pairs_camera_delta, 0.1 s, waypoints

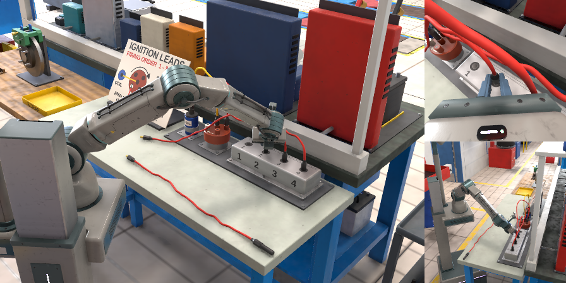R 194 4 1733, 3 26 96, 100 4 -5, 17. Base. Camera 983, 1 -87 -49

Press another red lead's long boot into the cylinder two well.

position x=-1 y=+26 z=+15 rotation rx=-0.2 ry=+0.2 rz=-0.4 grip=-17 | base forward=+0 left=+0 turn_left=+0.0
